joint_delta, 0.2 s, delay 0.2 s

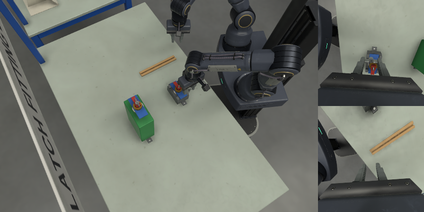R joints 5 26 37 100 -33 74 -40, 420 -105 137, 0 0 -100, 100 -9 0, 29. L joints -16 15 -3 106 -21 65 139, 404 179 124, 0 0 -100, 91 42 0, 37. Torso joints 493. Base. Camera 611 711 1158, -5 -41 -91, -99 11 1

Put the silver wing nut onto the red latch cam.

R499499500500500502501500 L432588456427528488690490 B500500500
